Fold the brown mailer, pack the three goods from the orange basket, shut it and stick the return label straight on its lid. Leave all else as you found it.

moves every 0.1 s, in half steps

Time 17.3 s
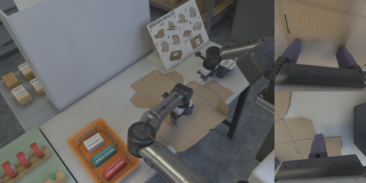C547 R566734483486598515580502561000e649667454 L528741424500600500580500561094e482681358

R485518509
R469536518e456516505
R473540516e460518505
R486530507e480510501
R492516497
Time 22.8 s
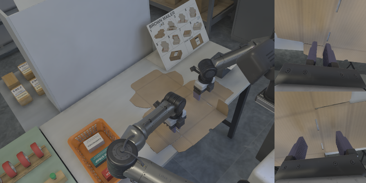C547 R559733456496600505580500560071e639662453 L518729403501600500579499561024e468672338

R509476592509500509460 L529482602500500502540
R511474593511500509460 L527488600502500502540
R511474595511500507460 L524522585502500502540
R508482590509500507460e510506501 L516560559500500500540
R507518568506500506465e500516504 L508576528500500500534
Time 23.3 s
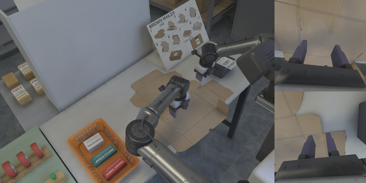C547 R562726481488598513579502561026e644663454 L524732426500600499579500561069e482676357

R503550542506500504500e494526506 L500572506
R501544518e496520504 L498558498
Re498508502 L498544498
R500502500500500502500 L498528500
hold
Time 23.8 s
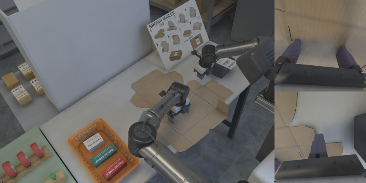C547 R562733486486598516579502561000e644667455 L525741427500600500579500561093e483681358

hold
hold
R498520498
R494540496
R496540496
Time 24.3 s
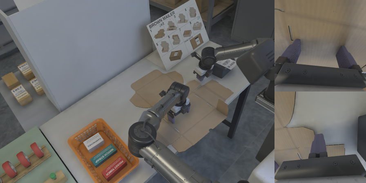C547 R561738486486598515579502561000e643670455 L525741427500600500579500561093e483681358

R498524496
R496514496
R491502493e488494499
R487480491
R483462487
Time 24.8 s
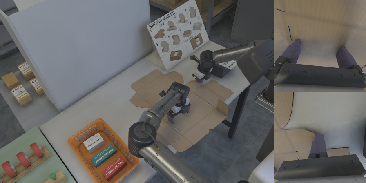C547 R560740485486598516579501561000e641670455 L525741427500600500579500561093e483681358

R474450480
R466448472
R453458463
R443472454500500502540e453476491
R432492445500500500540
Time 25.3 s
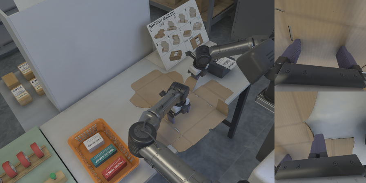C547 R551728478486598516579502561000e635664453 L525741427500600500579500561093e483681358

R432502447500500500540 L498528498
R441530454498500500540
R453550463500500500540
R476556478500500500540
R493546492500500502540e486516501
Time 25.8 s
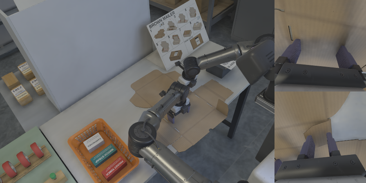C547 R537736467486598516579501561038e622667452 L525741427500600500579500561093e483681358

R504528500500500500540
R502508500500500500540
R498508496500500500539
R497504488
R509480463
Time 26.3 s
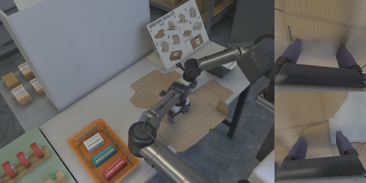C547 R538738468486598516579502561082e622667452 L525741427500600500579500561093e483681358

R526458438498500498500 L500524494500500500460
R547460428494500494500 L504498470500500500460
R559488424489500489500e536474499 L508470439500500500460e470470466
R562516413485500485500e526486500 L500456412
R558530418483500483500e518500503 L483462401500500500460
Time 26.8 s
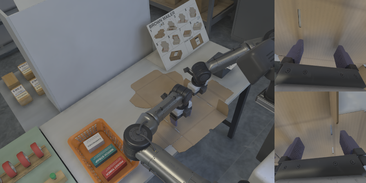C547 R550734449492599509579501561094e630661452 L526736416500600501579500561076e477677352

R548538438483500485500 L469480400500500500460
R533540460487500489500 L463492400500500498460
R519544479 L459500399498500498460
R507542491 L457500397498500498460
R502530498 L455500399500500498460e459496397
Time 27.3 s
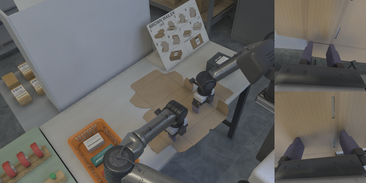C547 R557741440500600500579500561094e631664453 L516734390501600501579499561033e463675329

L457502403
L473502436
L490500475
hold
hold
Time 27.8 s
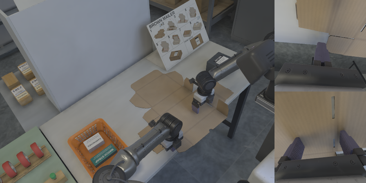C547 R557742440500600500579500561094e631665453 L510734378502600501579498561000e458675315

L504524498
L508544501
L508542501
L504528500
L506514502
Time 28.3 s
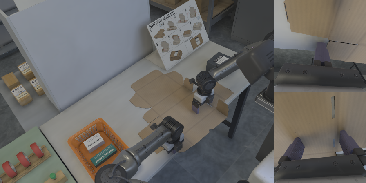C547 R557742440500600500579500561094e631665453 L512742379501600501579498561000e459679317

L512504505500498500500
L510502505
L504500502
L506490502
L508476503
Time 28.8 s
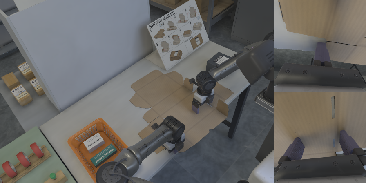C547 R557742440500600500579500561094e632665453 L513742379501600500579499561000e459679319

L513464509
L519458513
L532454522e512468527
L544456531e519466543
L557470542
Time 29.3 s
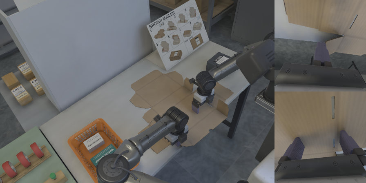C547 R557742440500600500579500561094e632664453 L517730383500600500579500562000e462671324

L568490551
L570508551
L561512544
L555534538
L546548533
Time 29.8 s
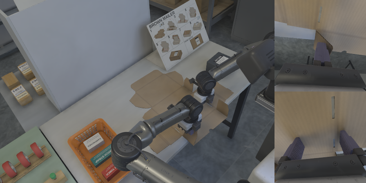C547 R557742440500600500579500561094e631664453 L534731396501600501579499561000e471673343

L529552520
L515542509e514518521
L506524500
hold
hold
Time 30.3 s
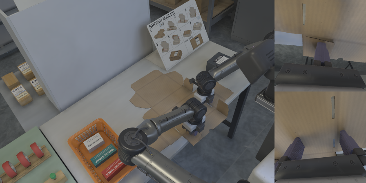C547 R557742440500600500579500561094e631664453 L538740399501600501579498561000e475677349

L498498500
L477470516
L452442533
L427442539502500502500
L410466534504500506500
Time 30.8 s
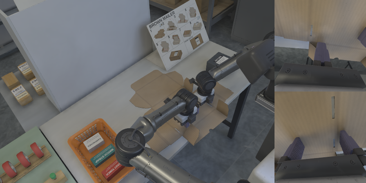C547 R557742440500600500579500561094e631664453 L527730406501600502579498561000e473673346

L400490531509500507500
L396504527509500507500e477504466
L394510526509500507500e480504467
L394510526511500507500e482504469
L394512528511500507500
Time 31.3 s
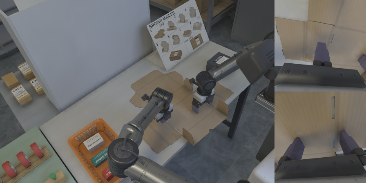C547 R557742440500600500579500561094e631664453 L502730414495599510579498561000e468673337

L394512528511500507500
L394512528511500509500
L401510523509500509500
L439508512
L478502504502500502500
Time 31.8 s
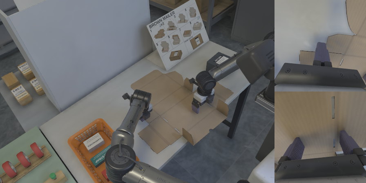C547 R557742440500600500579500561094e631665453 L477733421489598517579499561000e465677334

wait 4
L502502496
hold
L502502496
hold
hold
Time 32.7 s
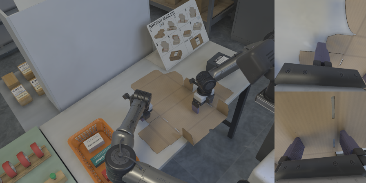C547 R557742440500600500579500561094e631665453 L477733421489598517579498561000e465677334

L504524498
L508546499e503518508
L508546499e502516506
L504528500
L506514504
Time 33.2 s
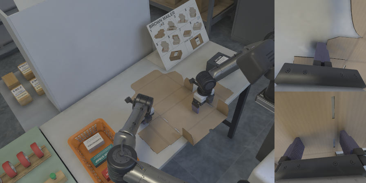C547 R557742440500600500579500561094e631665453 L479741422489598517579499561000e466681335

L510506505
L510504505
L508502501
L508492501
L510478503
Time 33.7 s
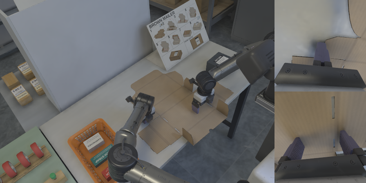C547 R557742440500600500579500561094e632665453 L480740423488598517579499561000e467681337

L515464507
L521456513
L534454522
L544458529
L559472540e529480542
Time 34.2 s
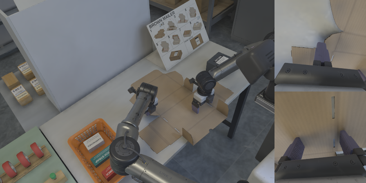C547 R557742440500600500579500561094e632664453 L485728427488598517579500561000e469675340

L568492547e538488555
L570508549
L563512546
L555536538
L546552533
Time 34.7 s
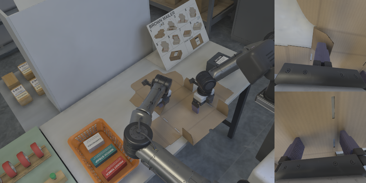C547 R557742440500600500579500561094e631665453 L502732440489598517579499561000e479676354

L529552518
L517542509
L506524502
L502510498
hold
L496500500502500502500
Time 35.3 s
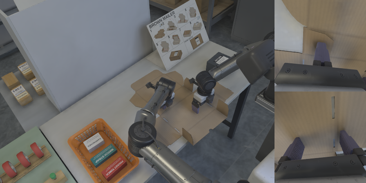C547 R557742440500600500579500561094e631665453 L505739442489598517579498561000e483681358

L477480518506500506500e504484502
L455458537513500511500e511472509
L443446546515500515500e510474505
L436454537513498513500e506484504
L432486509502500504500e493502492
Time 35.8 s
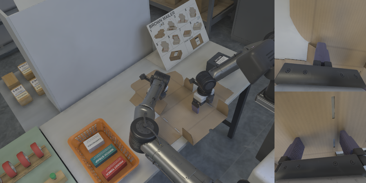C547 R557742440500600500579500561094e631664453 L494729451480594526579500561000e485676360

L433516483494500496500e483514485
L456522477494500494500
L483510487
hold
hold
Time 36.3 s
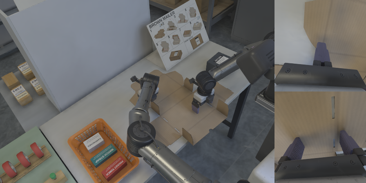C547 R557742440500600500579500561094e631664453 L485732449483596523579499561000e482679357

hold
hold
L507500487
L513498479
L514488475
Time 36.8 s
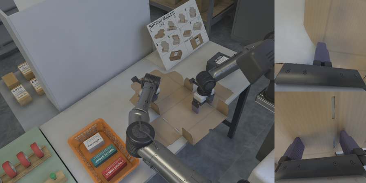C547 R557742440500600500579500561094e631664453 L486731447482596524579500561000e481678356

L514478475
L520468471
L526464464498500500500
L535464453
L546470443e482466467
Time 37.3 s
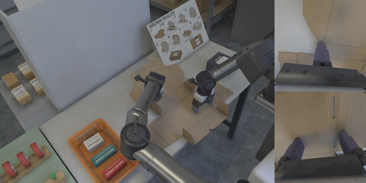C547 R557741440500600500579500561093e631665453 L492722440481595524579500561000e477672350

L553486432e482470467
L555506428
L551522434
L542532443
L529536458
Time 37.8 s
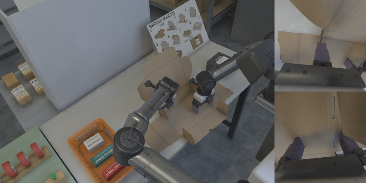C547 R557742440500600500579500561093e631665453 L504720425482595524579500561000e472667343

L518536473
L509528485
hold
hold
hold
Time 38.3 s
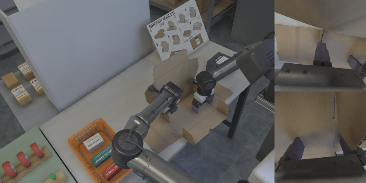C547 R557742440500600500579500561093e631665453 L507723421482596523579500561000e471668342

L503522490
R502526498 L507528483
R502504496 L505526488
R502482500 L500520494
R492474525502500498500e498484496
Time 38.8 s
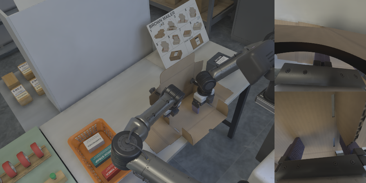C547 R557740440500600500579500561094e632664453 L508725419482596523579500561000e471669342

R482476553504500496500e484486495
R482500551504500496500
R486522533504500496500
R495538516
R498540504
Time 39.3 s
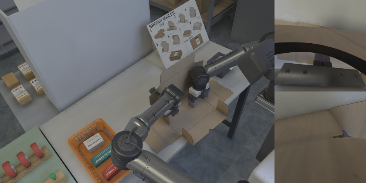C547 R553741450504600502579496561093e628665453 L508725419482596523579500561000e471669341

R502532502
hold
hold
L515486479496500498500
L535462453492500495500e499470486
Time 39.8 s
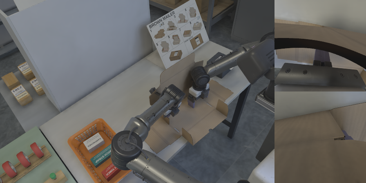C547 R553741450502600503578497562093e628665453 L509724418482596522579500561000e471668341

L553464430489500491500e497468480
L562488415485500487500e493484480
L568502407481500485500e493496486
L569502405481500485500e495498490
L572502407481500485500e498498494
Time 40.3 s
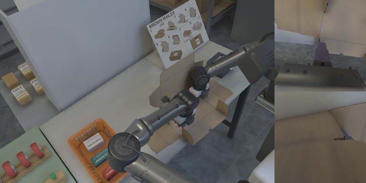C547 R553741450502600503578497562093e628665453 L524720399492599511579500561000e469664337

L570508407481500487500
L560530418487500491500
L549554432492500495500
L522562464
L498552494
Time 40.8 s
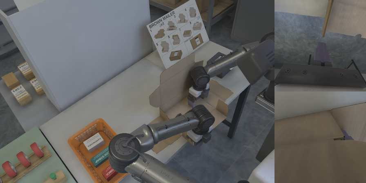C547 R553741450502600503578497562093e628666453 L539729378499600500579500561000e469669338

L485522511
L483490517
L480468524
L474460532
L465458545e502476494
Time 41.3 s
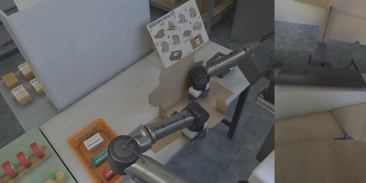C547 R553741450501600503579498561094e628666453 L535728382500600499579500561000e469668337

L458464557e502478496
L451480568
R508530497 L447498572
R508528497 L449516568
R506526498501500492500 L454528557
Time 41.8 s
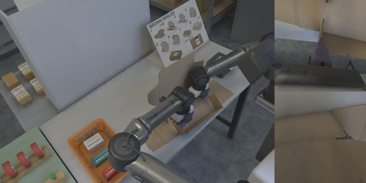C547 R552741450501600503580497561094e628665453 L523721401500600500579500561000e470667339

R506522498503500490500 L459530549
R506522500 L463530543
R506522500 L469524536
L474520532
L481520521
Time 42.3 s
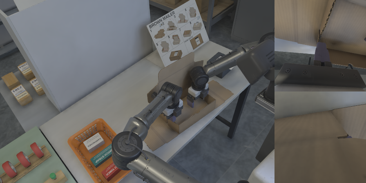C547 R552741450503600504580495560093e627665453 L514725412500600499579500561000e471671343

R506522498 L491522511
hold
hold
L492510503504508502500e500498500
L488502505504514502500
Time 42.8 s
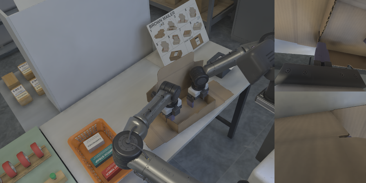C547 R552741450503600504580495560094e627665453 L513725413501600499581500559000e472671343

L481506513502510502500
L481512519
L489516515
L496518506
hold
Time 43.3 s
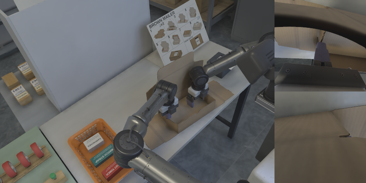C547 R552741450503600504580495560094e627665453 L510726416500600499583500556000e472672344

L502512498
hold
hold
R506504498500504496460
R506488500498510498460
R512480499498510500460
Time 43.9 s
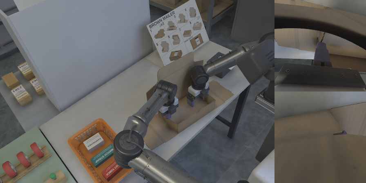C547 R553739450504600503582495557088e627665453 L510726416500600500583500556000e472672344

R520482499496506504500e528484500
R530492498496504506460
R534502498496502504460
R524510498498500502460
R512520497498498502460
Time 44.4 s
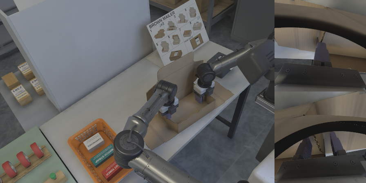C547 R559739450500600500583500555045e635664453 L510726416500600500583500556000e472672344

R504524498500500500461
R502524498500500500500
R500516500
R502514500498500500478
R502514498
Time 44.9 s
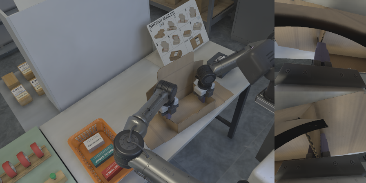C547 R559741450500600501583500555003e635665454 L510726416500600500583500556000e472672344

hold
hold
L502508498
L504488498
L500466496
L472456478
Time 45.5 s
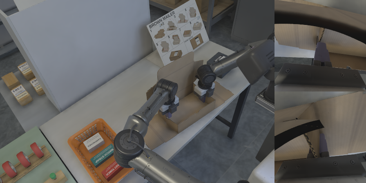C547 R559741450499600501583500555003e636665454 L510723416500600500583500556000e472671344

L439464458e470478444
L420484448e463490432
R500514496496500504500 L418502446e463504430
R500514498494500506500 L420518446e465514430
R500514496494500506500 L422524447e469518432
